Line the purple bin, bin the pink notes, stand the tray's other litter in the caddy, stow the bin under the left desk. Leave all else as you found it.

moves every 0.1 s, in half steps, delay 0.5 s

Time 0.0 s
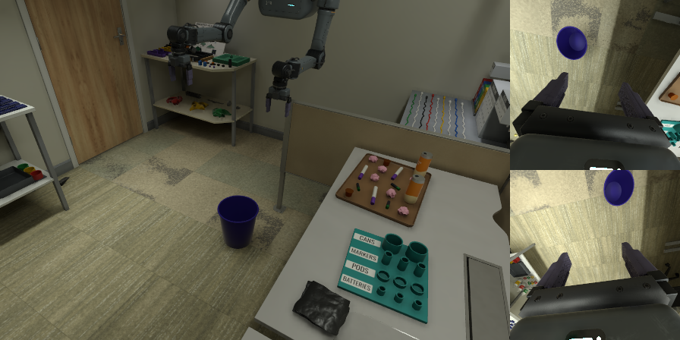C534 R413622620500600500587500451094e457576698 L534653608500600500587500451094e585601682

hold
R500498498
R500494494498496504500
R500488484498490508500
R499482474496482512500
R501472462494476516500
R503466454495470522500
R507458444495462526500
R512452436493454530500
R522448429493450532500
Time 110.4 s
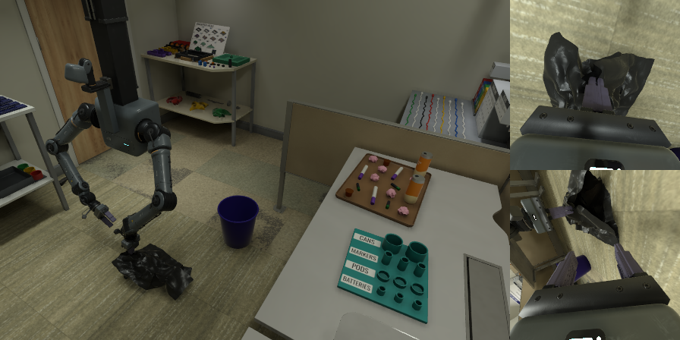C534 R293840594573557463449582526070e210737649 L332856553482598509545500589002e400738532

hold
hold
hold
hold
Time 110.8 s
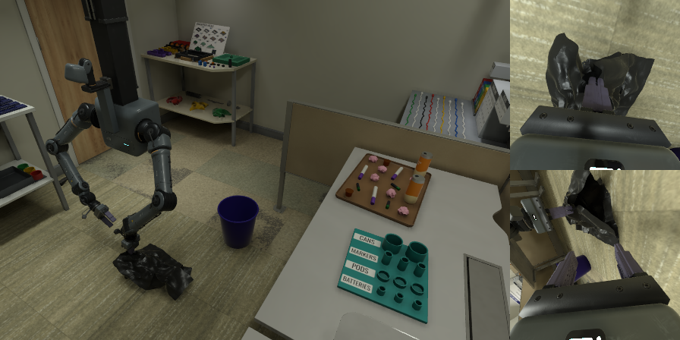C534 R293840594573557463449582526070e210737649 L332856553482598509545500589002e400738532

hold
hold
hold
hold
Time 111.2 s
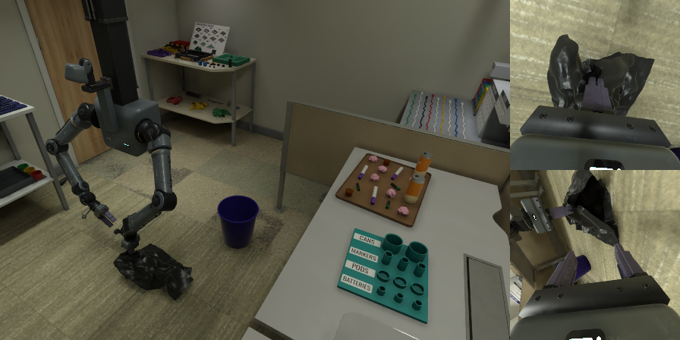C534 R293840594573557463449582526070e210737649 L332856553482598509545500589002e400738532

hold
hold
hold
hold
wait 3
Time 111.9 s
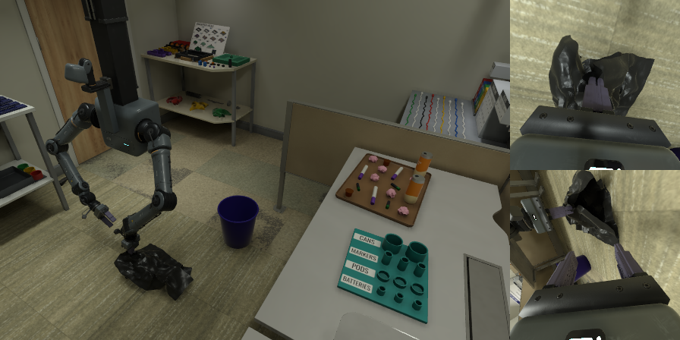C534 R293840594573557463449582526070e210737649 L332856553482598509545500589002e400738532

hold
hold
hold
hold
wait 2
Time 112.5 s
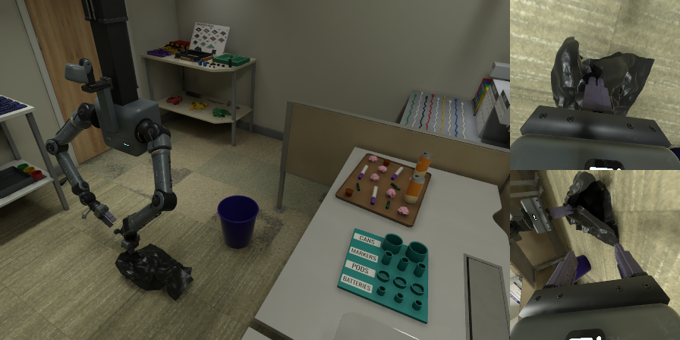C534 R293840594573557463449582526070e210737649 L332856553482598509545500589002e400738532

hold
hold
R516518484490492504495
R531536465480484510500
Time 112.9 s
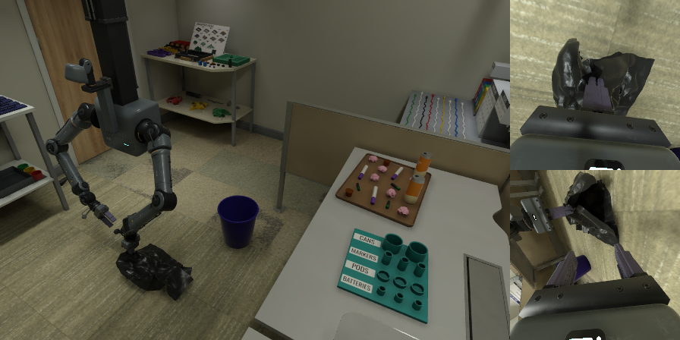C534 R293840594573557463449582526070e210737649 L332856553482598509545500589002e400738532

R539542457476480513500
R539542455474480513500
R537544459476480513500
R535544463476482513500
R533544461476482513500
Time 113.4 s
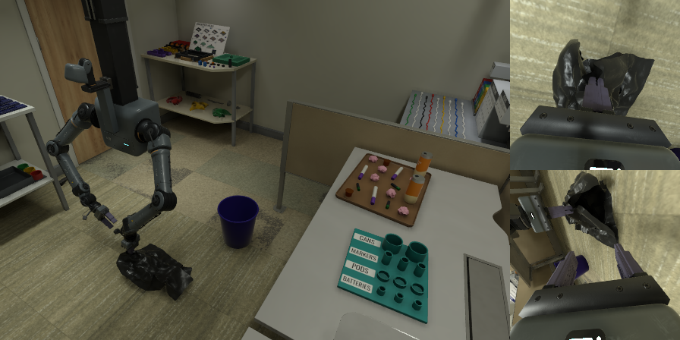C534 R296844591573557463445582516070e213741645 L332856553482598509545500589002e400738532

R535544463476480513500
R537542461476480513500
R537540461476482513500
R529532469482486510500
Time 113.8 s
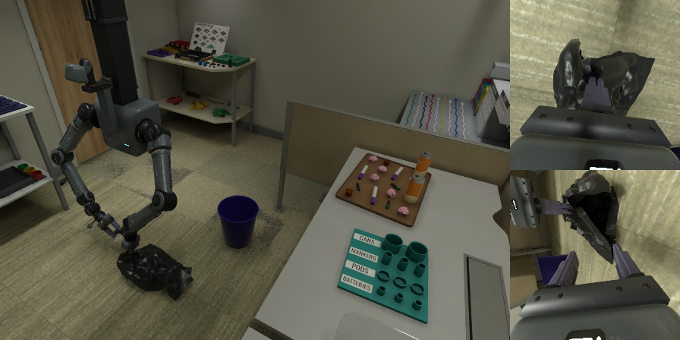C534 R304854581574557463437577492065e224748635 L332856553482598509545500589002e400738532

R518522482488490506500
R508514490494494504500
R502508496496498502500
hold
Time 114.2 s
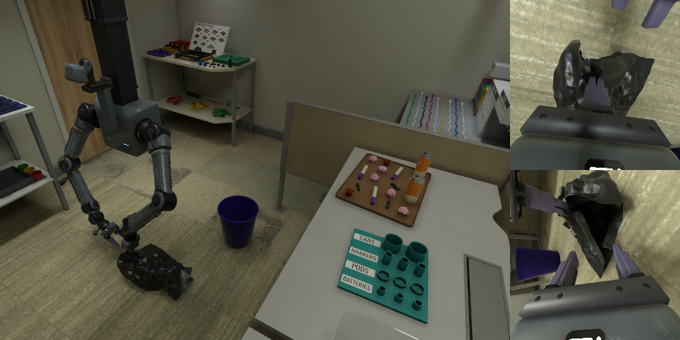C534 R312863573574557464433567469065e238754626 L332856553482598509545500589002e400738532

hold
hold
R520506488
R539510477
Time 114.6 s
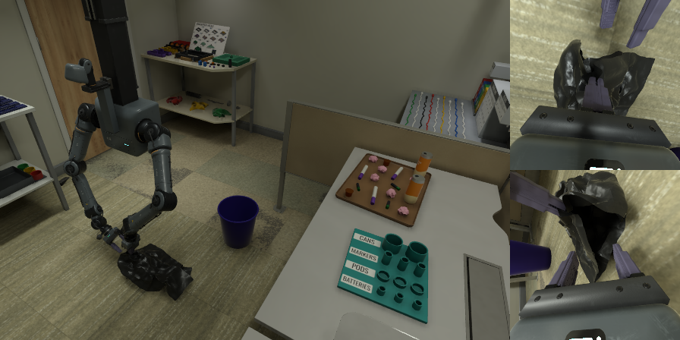C534 R315867570574557464433563461065e245756623 L332856553482598509545500589002e400738532

R551512473502500500500
R549514473
R547514473
R539512477
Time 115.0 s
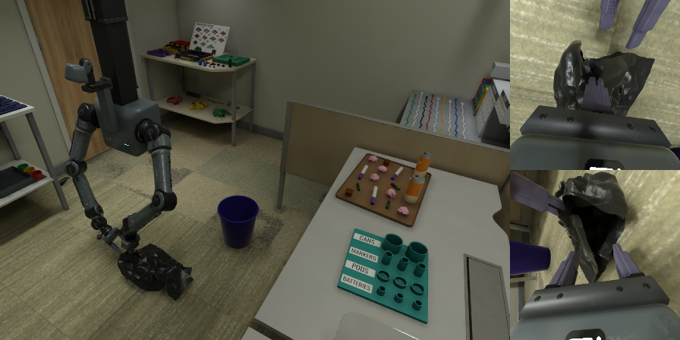C534 R316867569574557464432563461065e247757622 L332856553482598509545500589002e400738532

R524508487
hold
hold
R496500500500500500460
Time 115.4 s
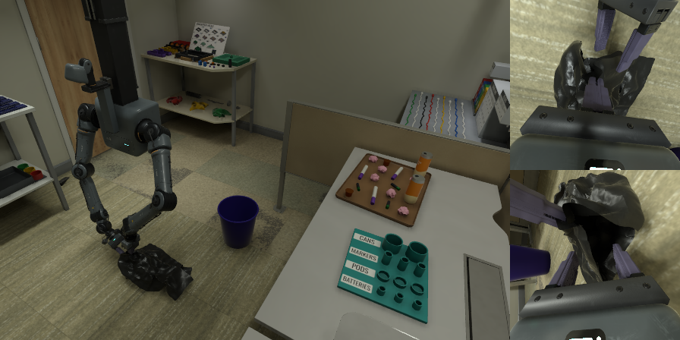C534 R327870563574557464433563462065e261759618 L332856553482598509545500589002e400738532

R498500500500500500460
R502500500500500500460
hold
hold
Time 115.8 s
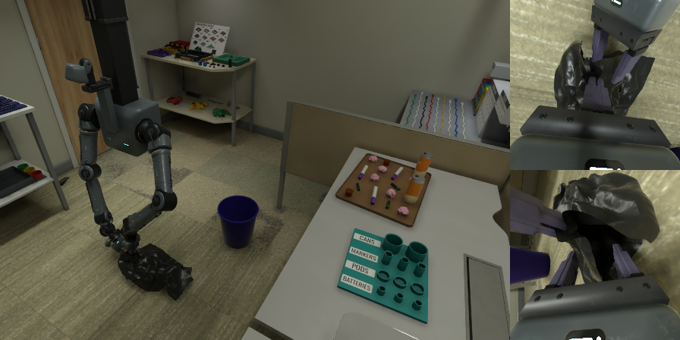C534 R330871561574557464432563462065e268759617 L332856553482598509545500589002e400738532

R500500500500500500460
R498500500500500500462
hold
hold
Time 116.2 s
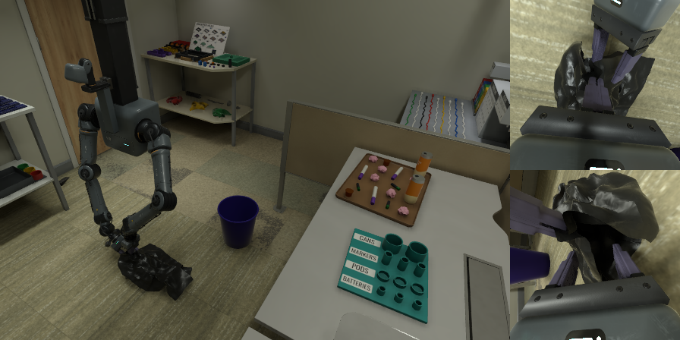C534 R330871561574557464432563462052e268759617 L332856553482598509545500589002e400738532

hold
hold
hold
hold
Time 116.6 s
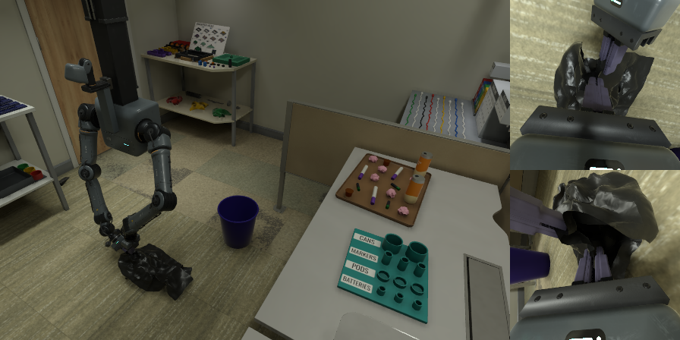C534 R330871561574557464432563462006e268759617 L332856553482598509545500589002e400738532

hold
hold
hold
hold
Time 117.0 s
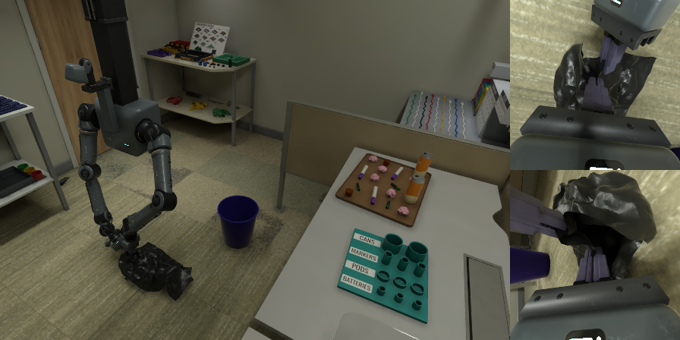C534 R330871561574557464433563462005e268759617 L332856553482598509545500589002e400738532

hold
hold
hold
hold
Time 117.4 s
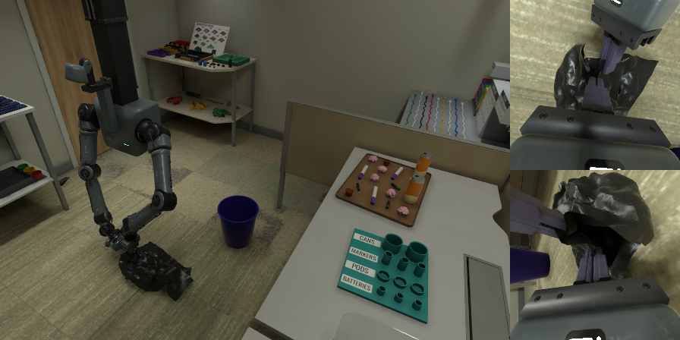C534 R330871561574557464432563462005e268759617 L332856553482598509545500589002e400738532

hold
hold
hold
hold
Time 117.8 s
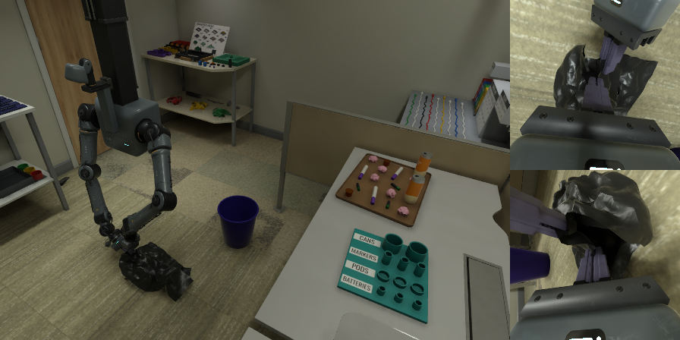C534 R330871561574557464432563462005e268759617 L332856553482598509545500589002e400738532

hold
hold
hold
hold
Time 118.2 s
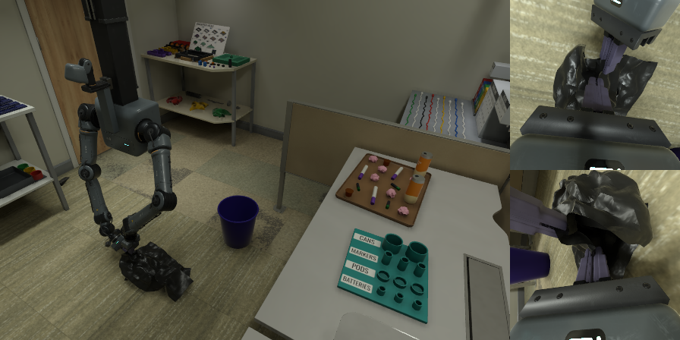C534 R330871561574557464432563462005e268759617 L332856553482598509545500589002e400738532

hold
hold
hold
hold
hold
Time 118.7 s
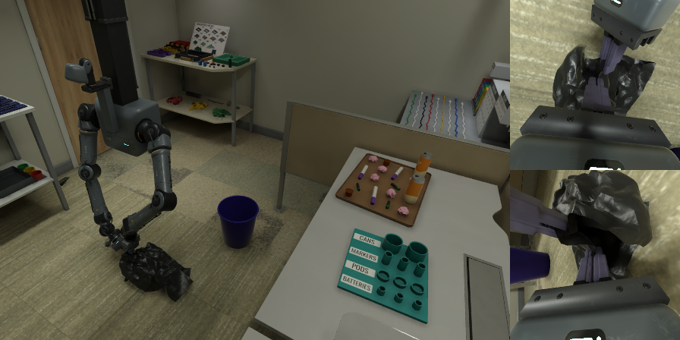C534 R330871561574557464433563462005e268759617 L332856553482598509545500589002e400738532

hold
hold
hold
hold
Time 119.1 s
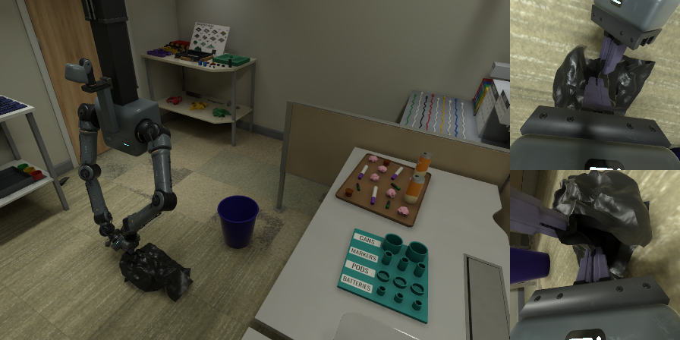C534 R330871561574557464432563462005e268759617 L332856553482598509545500589002e400738532

hold
hold
hold
hold
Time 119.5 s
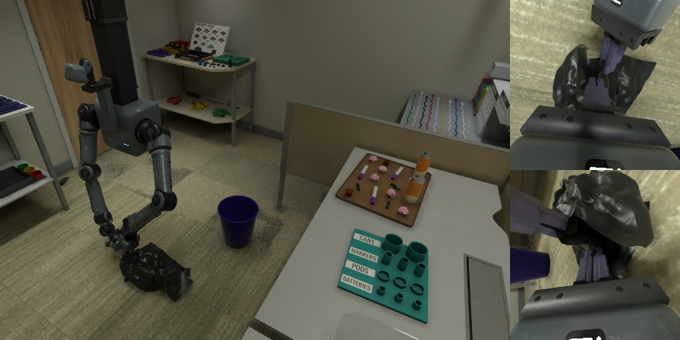C534 R330871561574557464432563462005e268759617 L332856553482598509545500589002e400738532

hold
hold
hold
hold
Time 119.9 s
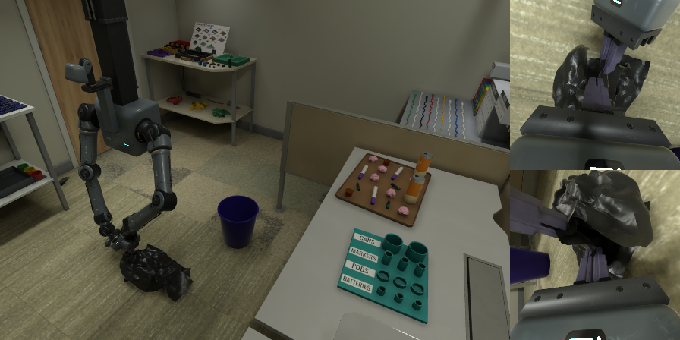C534 R330871561574557464432563462005e268759617 L332856553482598509545500589002e400738532

hold
hold
hold
hold
